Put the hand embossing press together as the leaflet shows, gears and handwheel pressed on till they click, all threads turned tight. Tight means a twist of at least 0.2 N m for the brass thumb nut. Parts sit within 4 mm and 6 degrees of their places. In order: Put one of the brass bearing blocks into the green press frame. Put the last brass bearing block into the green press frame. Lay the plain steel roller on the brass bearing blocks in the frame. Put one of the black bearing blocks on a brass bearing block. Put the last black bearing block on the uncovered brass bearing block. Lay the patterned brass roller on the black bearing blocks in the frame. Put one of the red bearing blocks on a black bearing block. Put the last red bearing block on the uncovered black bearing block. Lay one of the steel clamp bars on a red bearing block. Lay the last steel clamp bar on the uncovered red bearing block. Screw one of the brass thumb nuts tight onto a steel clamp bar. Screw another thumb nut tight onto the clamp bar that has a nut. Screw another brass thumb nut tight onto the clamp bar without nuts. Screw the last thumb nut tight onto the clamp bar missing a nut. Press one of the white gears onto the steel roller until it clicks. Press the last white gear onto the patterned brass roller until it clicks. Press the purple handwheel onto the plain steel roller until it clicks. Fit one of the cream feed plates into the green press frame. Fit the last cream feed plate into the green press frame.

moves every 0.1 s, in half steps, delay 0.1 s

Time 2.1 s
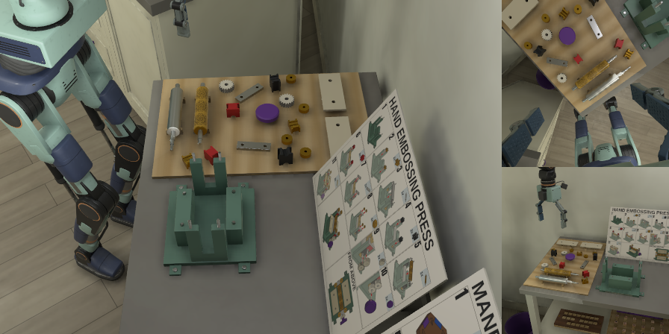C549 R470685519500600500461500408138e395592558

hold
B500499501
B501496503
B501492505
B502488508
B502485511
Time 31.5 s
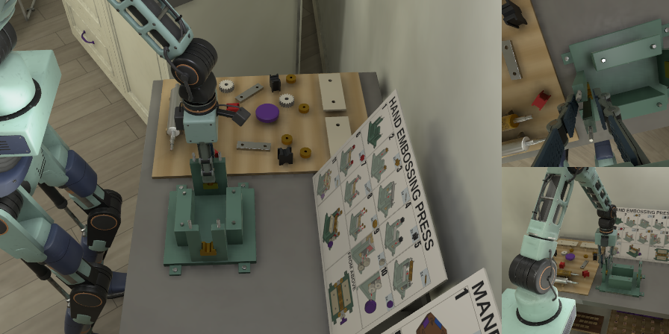C549 R473730454501600499500499400030e409600478

R495404515501518502514
R483446547500538500500
R468492579500556500500
R461524595501566502500
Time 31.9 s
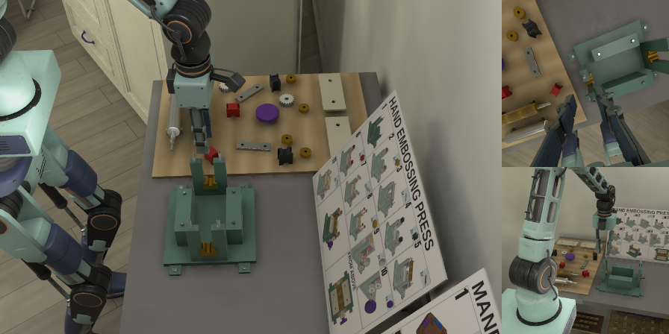C549 R470714461501600500479500402044e399595484

R463534594501566502500
R463536594501566502500
R461538595500566500500
R463538591500564500500
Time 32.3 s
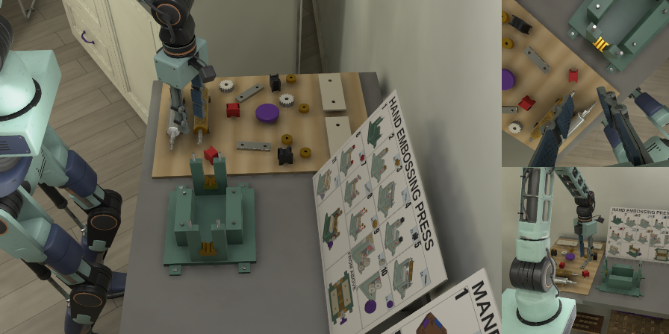C549 R462721482501600500435500424044e396593492

R464536590501564502500
R464536593501566502500
R466538588500564500500
R468538576500556500500
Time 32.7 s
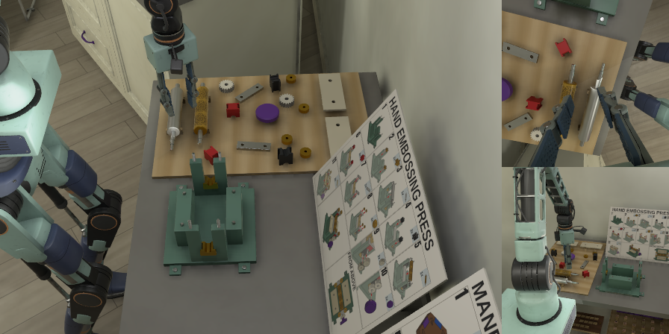C549 R454730502500600499407500463044e396594501

R473536561503548500500
R484534543503538500500
R490530525500528500500
R496518511500514500500
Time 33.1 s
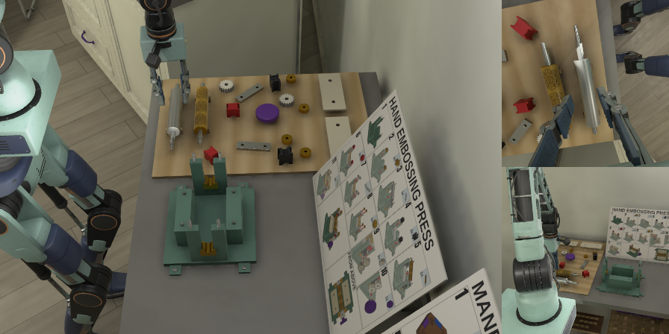C549 R449738514500600500400500495044e399596508

hold
hold
hold
R498510501
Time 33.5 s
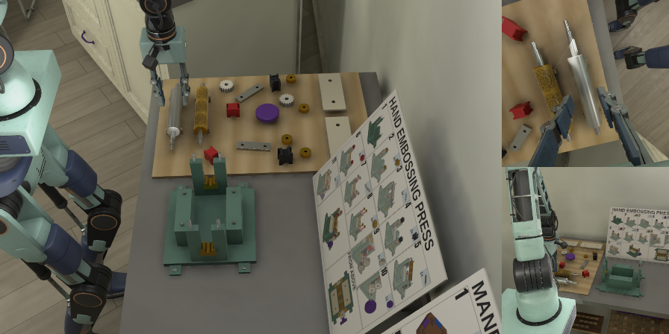C549 R449739515500600500400500499044e400597508

R498522501
R498532501
R500534500
R500528500
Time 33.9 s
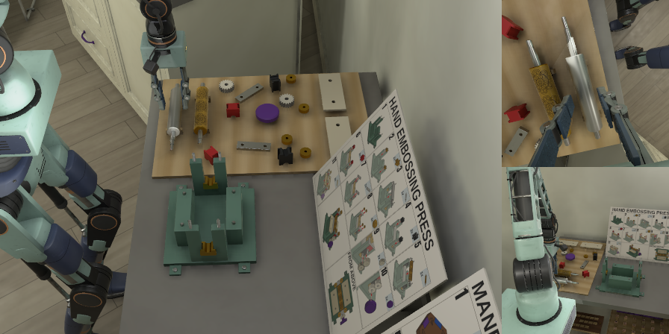C549 R449744515500600500400500499044e405600510

R500520500
R500512500
R500508500
hold
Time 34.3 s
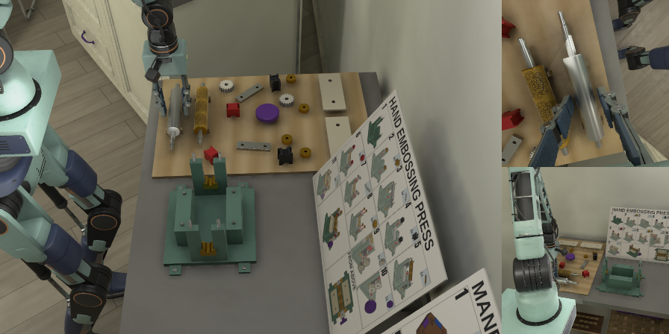C549 R449748515500600500400500499044e407601510

hold
R500500500500500500476
hold
hold
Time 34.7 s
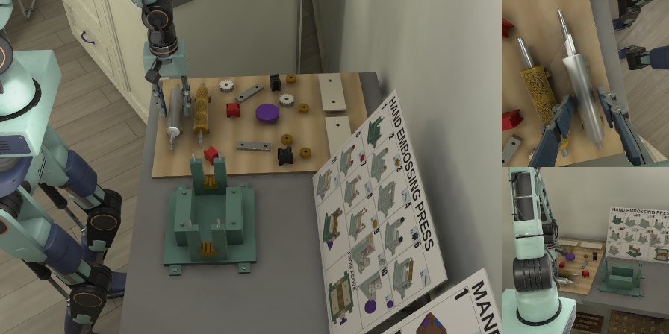C549 R449749515500600500400500499041e407601510

hold
hold
hold
hold
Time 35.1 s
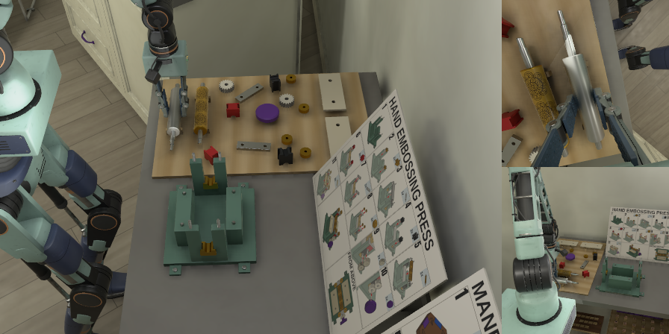C549 R449749515500600500400500499031e408601510

hold
R500470500
R502438496
R507414483
R511406464
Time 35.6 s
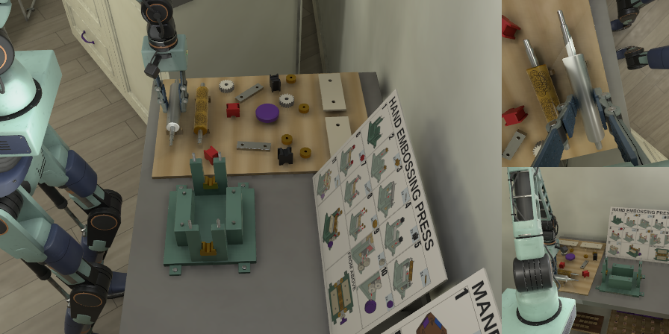C549 R449740515500600500400500499031e399596507

R519410443
R522422425
R527434415
R529442411
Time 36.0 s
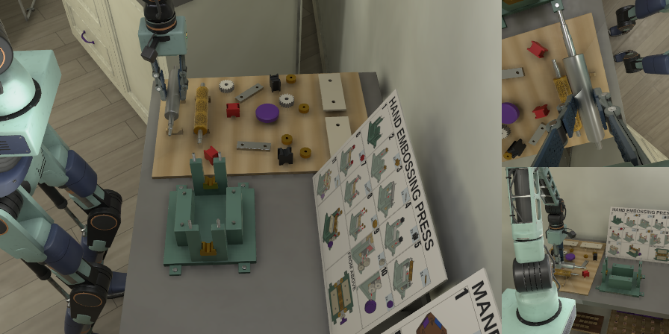C549 R453722501500600500400500499031e389591498

R527452407
R529462403
R532476400
R531486399
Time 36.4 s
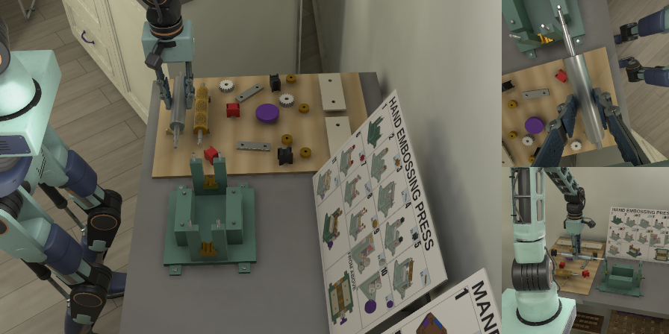C549 R459713480500600500400500499031e391591493

R531490396
R531492396
R532494397
R531496399
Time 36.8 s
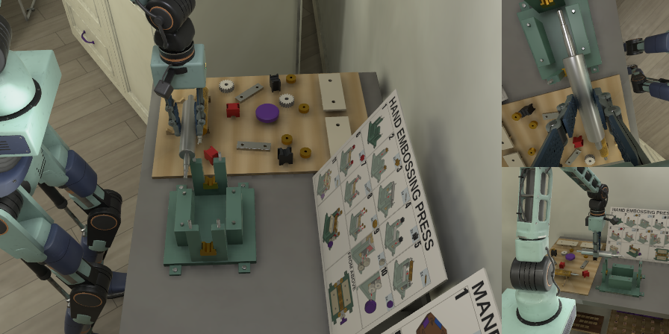C549 R466712457500600500400500499031e400595488

R531500396
R529512403
R522544431
R511574461
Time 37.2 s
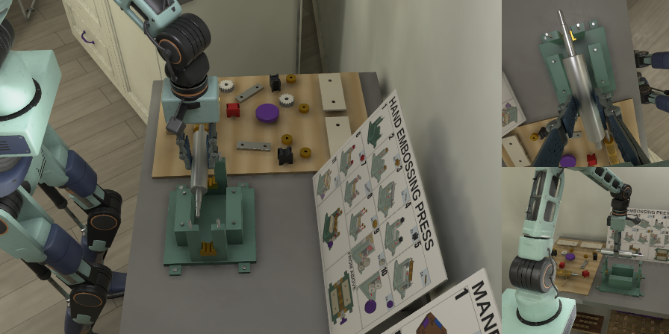C549 R472714436500600500400500499031e412602480

R504582486
R500574500
R498558504
R498540501
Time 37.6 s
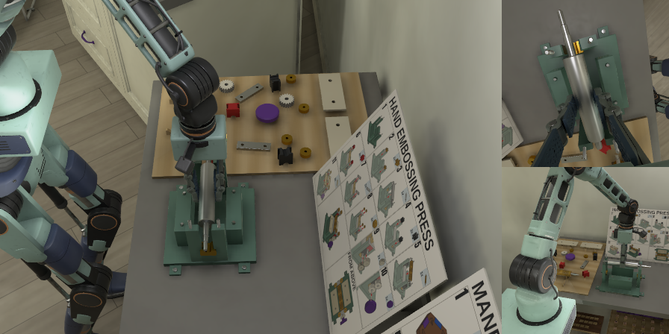C549 R473732433500600500400500499031e420608477

R498518501
R498504501
hold
hold
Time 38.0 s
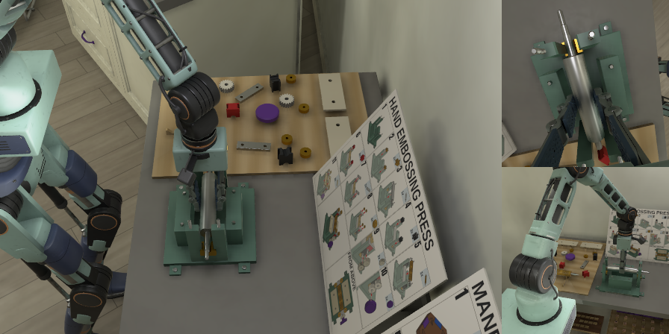C549 R473736433500600499400500499031e421610476

R498502501
R497506500
R497506500
R500504500499500498500
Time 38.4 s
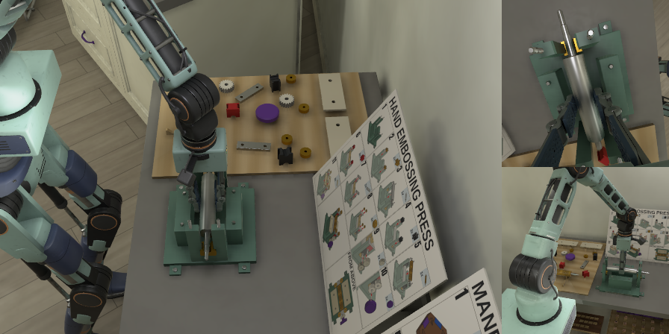C549 R473738433500600499400500499031e422610476

R500510500
R500514500
hold
R500498500
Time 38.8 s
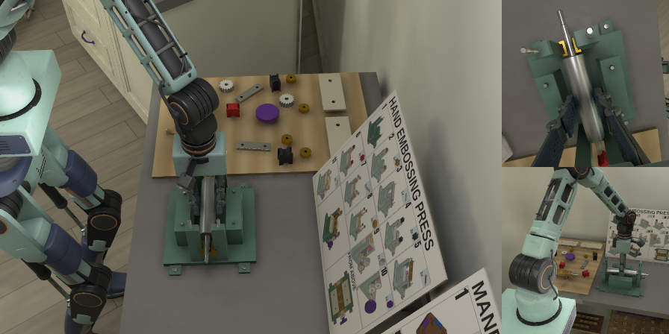C549 R473741432500600499400500499031e423611475

hold
hold
R500504500
R500510500
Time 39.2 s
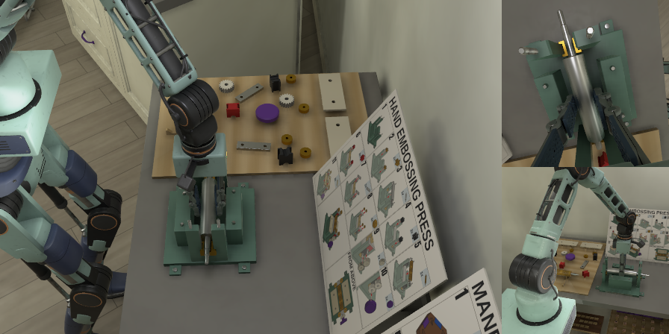C549 R473741432500600499400500499031e423611475

R500510500
R498508501500500500510
R498504501500500500509
hold
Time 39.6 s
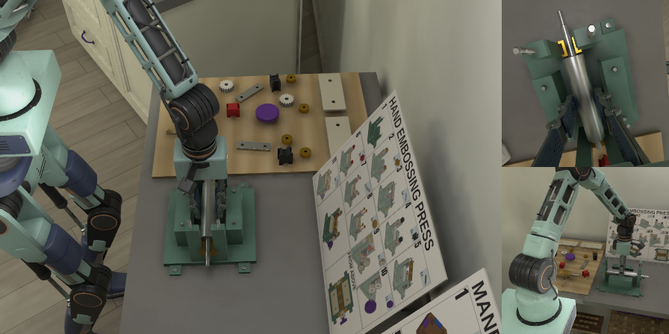C549 R473743433501600499400501499034e424612475

R500502500
hold
hold
R500472500
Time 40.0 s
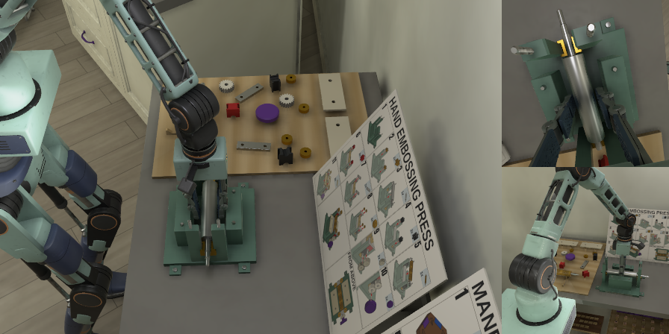C549 R473743433501600499400500499039e424612475

R500440500500494500494
R504414505500472500500
R509406511500450503500
R528410529500440503500
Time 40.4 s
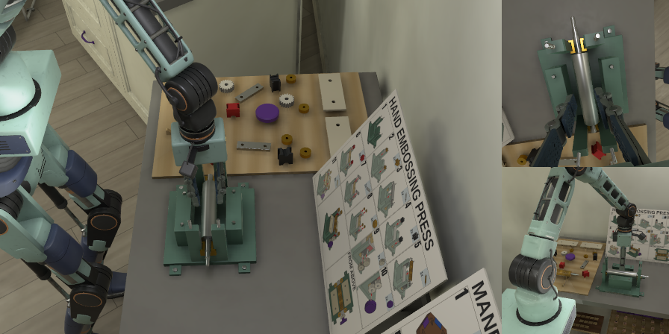C549 R474726434500600499402500479033e416605477

R545430548501438502500
R561458564501438502500
R572482573501436502500
R574506576500436500500
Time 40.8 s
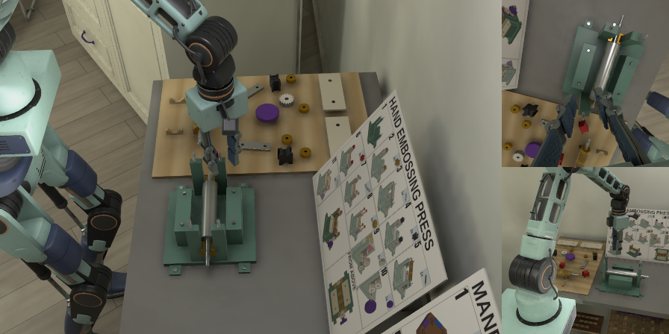C549 R486715446500600499423499436033e416605480

R572522573502438499500
R568538571502438499500
R565550568502438499500
R562556565502438499500
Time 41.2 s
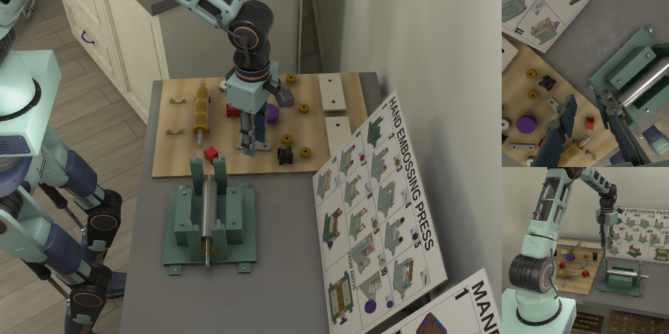C549 R501723462500600499461499408033e426613482

R560556562502442499500
R552552553502448499500
R542548545502454499500
R528542529500466497500
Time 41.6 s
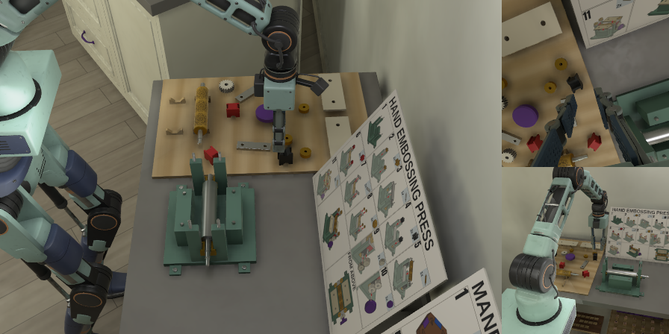C549 R513734474499600500500500400033e436624483

R516536518500474497500
R507520508
R504504502500496500500
R500498500500500500500
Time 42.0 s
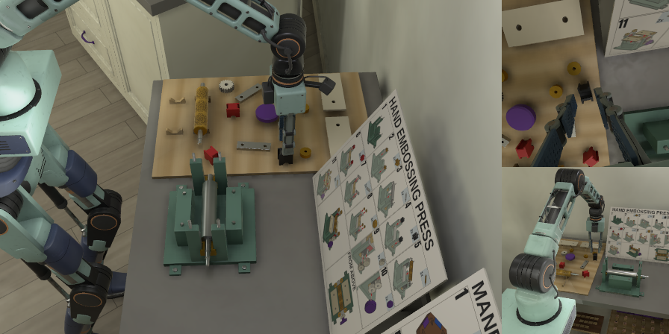C549 R515739476500600500512500401033e438628483

hold
hold
R499510498
R497520500
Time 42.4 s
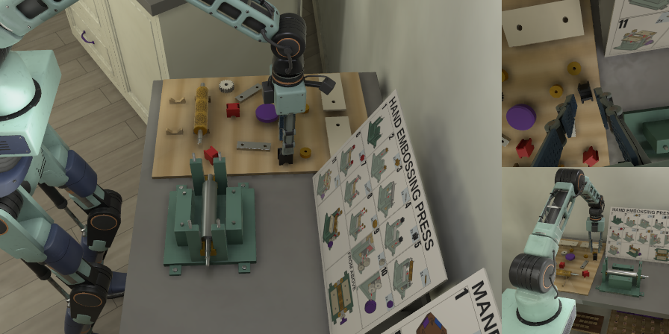C549 R515740476500600500512500401033e438628483

R497526500
R500526500
R500524500
R500520500
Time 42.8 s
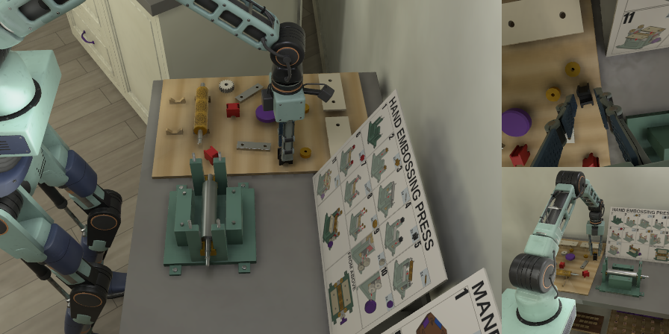C549 R515746476500600500512500401033e440630483

R498512501
R500506500
hold
hold
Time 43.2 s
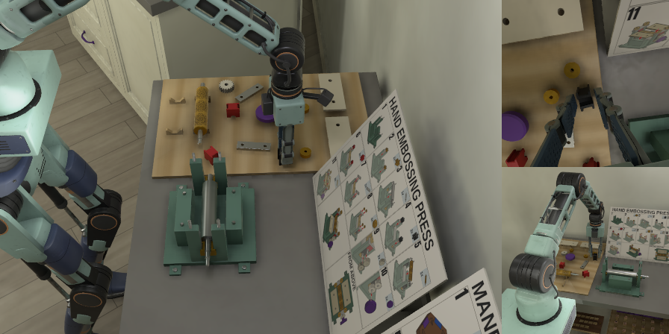C549 R515747476500600500512500401033e440631483

R500500500500500500476
hold
hold
hold
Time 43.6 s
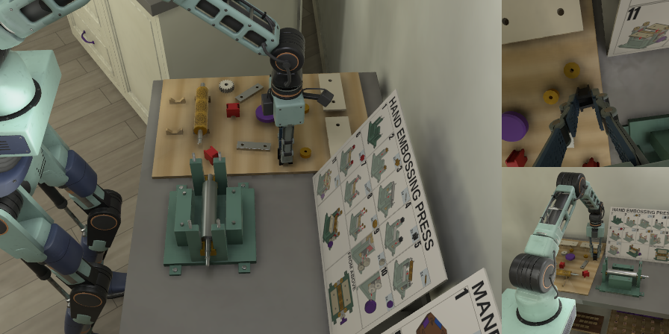C549 R515747476500600500512500401021e440631483

hold
hold
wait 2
R500472500
R498444494
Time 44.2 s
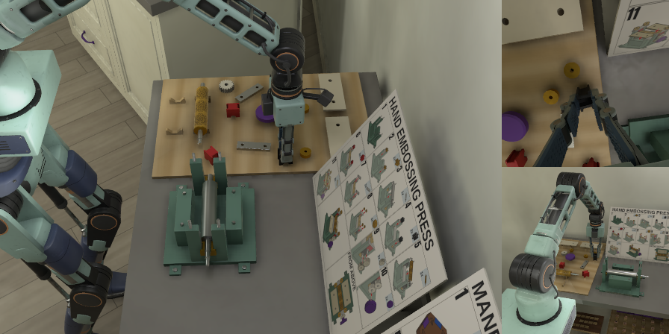C549 R514747476500600500512500401021e440630483

R481430472500502500500
R465436448
R457442429500504500500
R451454423501504502500
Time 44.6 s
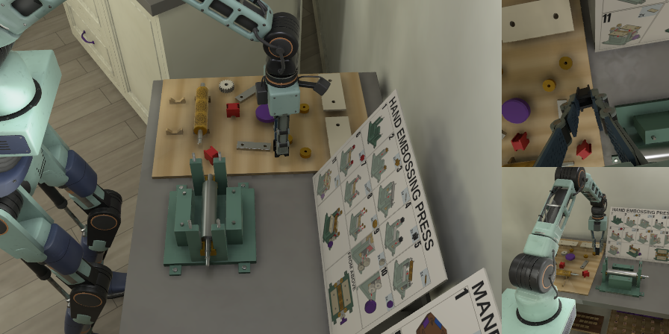C549 R510733468501600500511500401021e432619479

R447460419501504502500
R449462417498504501500
R449462417498504501500
R449462420498504501500
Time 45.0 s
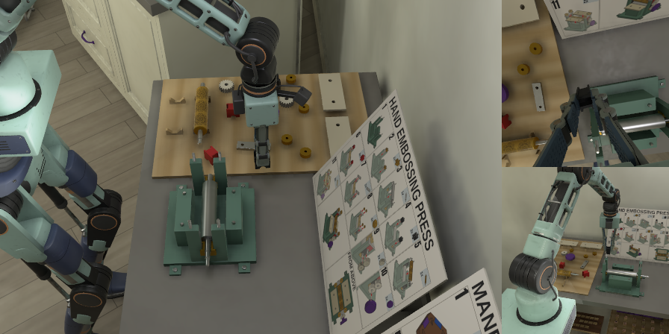C549 R498724451501600500508500400021e422612472

R447464419500504500500
R447462419500504500500
R450464419500504500500
R449466420500504503500
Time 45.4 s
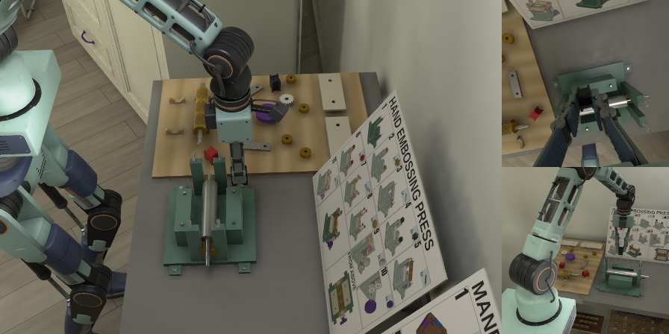C549 R486715433501600500504500400021e414606466

R449470420500504503500
R450478422500504500500
R460502436
R472528456498502501500
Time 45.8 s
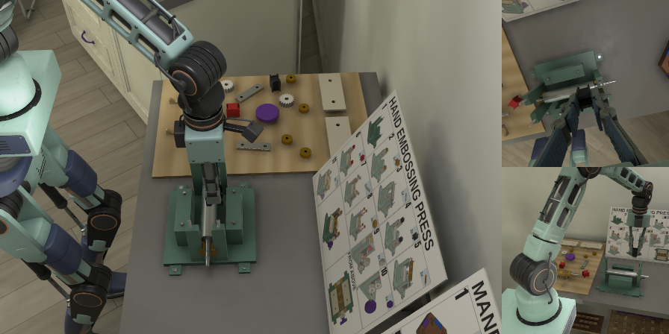C549 R475710416501600500501500400021e409605461

R487540476498502501500
R496536493
R500520500
hold
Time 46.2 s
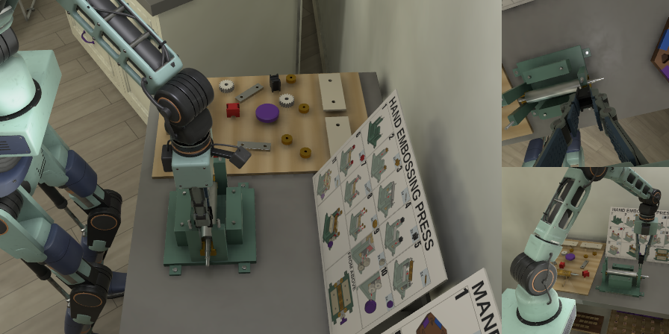C549 R473717411500600500501500400021e410607458

R500500500
hold
R500500500
R500504500
R499508498
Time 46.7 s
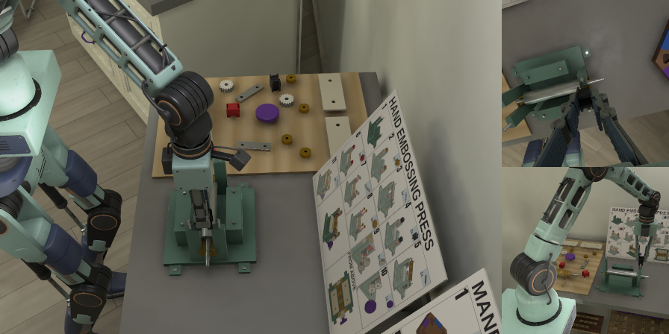C549 R473718411500600500501500400021e410607458

R499508498
R500506500
R500508500
R500512500
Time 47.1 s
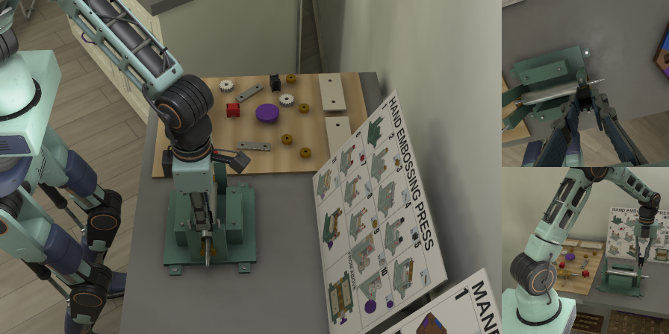C549 R473720411500600500501500400021e411608458

hold
hold
R500500500
hold
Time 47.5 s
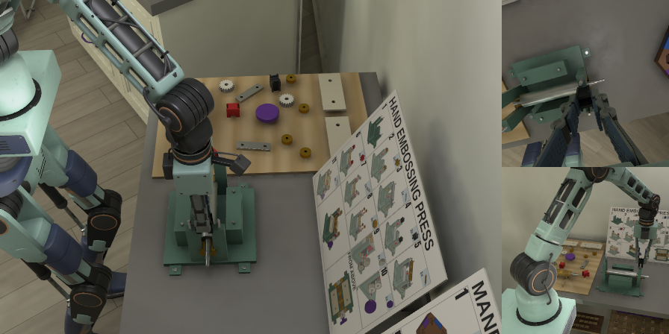C549 R473721411500600500501500400021e411608458

R500504500
R500516500
R500532500
R500544500
R500548500
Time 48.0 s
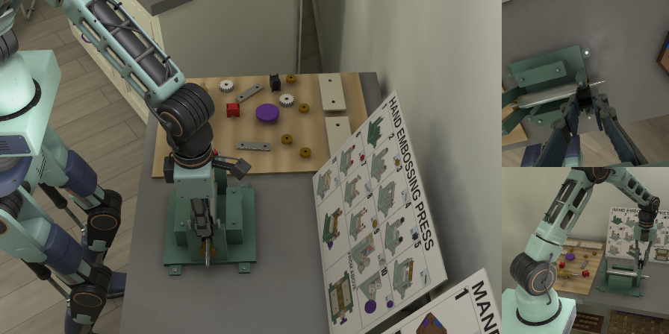C549 R473726411500600500501500400021e413610456

R500546500
R500540500
R498526501
R500510500500500500510
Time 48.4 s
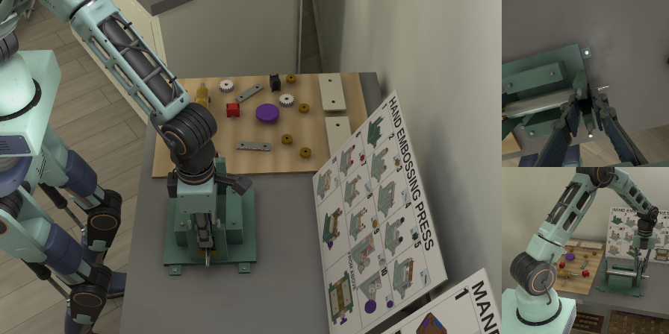C549 R473735411500600500501500400021e416613454

R500502500500500500508
hold
hold
hold
